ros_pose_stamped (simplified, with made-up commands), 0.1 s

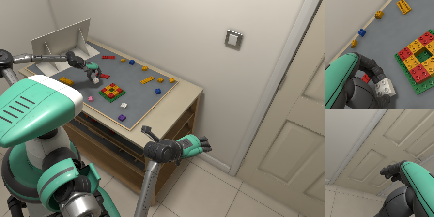R 469 -356 330, 27 0 -96, 96 1 27, 96, tips 15 -12 123, 21 106 124, 4 106 125, -13 107 122, -28 104 102. L 446 509 88, 0 1 -100, -98 -20 0, 26, tips 15 -25 124, 23 -66 125, 6 -67 125, -10 -42 56, -22 -42 51. Base. Camera 100 -685 1071, 41 55 -73, 82 -57 2
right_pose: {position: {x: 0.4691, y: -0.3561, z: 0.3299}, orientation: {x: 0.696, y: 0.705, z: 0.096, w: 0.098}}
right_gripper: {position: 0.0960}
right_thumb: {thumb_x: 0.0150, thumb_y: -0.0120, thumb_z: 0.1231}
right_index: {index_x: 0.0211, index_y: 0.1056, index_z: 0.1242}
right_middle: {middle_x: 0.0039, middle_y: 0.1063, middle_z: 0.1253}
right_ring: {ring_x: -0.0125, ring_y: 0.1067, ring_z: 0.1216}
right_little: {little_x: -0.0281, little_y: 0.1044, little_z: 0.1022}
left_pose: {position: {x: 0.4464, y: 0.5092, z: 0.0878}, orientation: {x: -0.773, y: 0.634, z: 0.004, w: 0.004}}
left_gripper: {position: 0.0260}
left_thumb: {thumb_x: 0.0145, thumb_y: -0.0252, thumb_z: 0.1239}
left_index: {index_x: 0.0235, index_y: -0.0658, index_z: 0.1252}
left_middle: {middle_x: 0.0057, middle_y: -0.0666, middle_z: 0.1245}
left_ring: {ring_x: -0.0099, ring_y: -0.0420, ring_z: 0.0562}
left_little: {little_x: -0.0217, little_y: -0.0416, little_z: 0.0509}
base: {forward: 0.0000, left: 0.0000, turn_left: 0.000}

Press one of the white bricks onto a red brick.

right_pose: {position: {x: 0.4693, y: -0.3560, z: 0.3298}, orientation: {x: 0.696, y: 0.705, z: 0.097, w: 0.097}}
left_pose: {position: {x: 0.4610, y: 0.4624, z: 0.0844}, orientation: {x: -0.782, y: 0.624, z: 0.000, w: 0.004}}
left_gripper: {position: 0.0113}
left_thumb: {thumb_x: 0.0169, thumb_y: -0.0499, thumb_z: 0.1161}
left_index: {index_x: 0.0218, index_y: -0.0527, index_z: 0.1212}
left_middle: {middle_x: 0.0054, middle_y: -0.0556, middle_z: 0.1205}
left_ring: {ring_x: -0.0103, ring_y: -0.0415, ring_z: 0.0568}
left_little: {little_x: -0.0213, little_y: -0.0416, little_z: 0.0508}
base: {forward: 0.0001, left: -0.0001, turn_left: 0.000}
